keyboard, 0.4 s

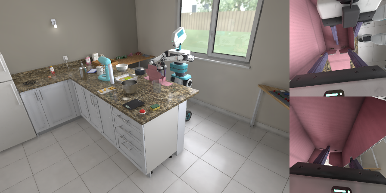R 217 956 2426, 43 76 -49, 74 1 67, 66. L 214 890 2368, -1 100 0, 74 1 67, 85. Base. Camera 975, -2 45 89, 100 5 0

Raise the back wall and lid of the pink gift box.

R> a20 r37 w25 L> a1 x16
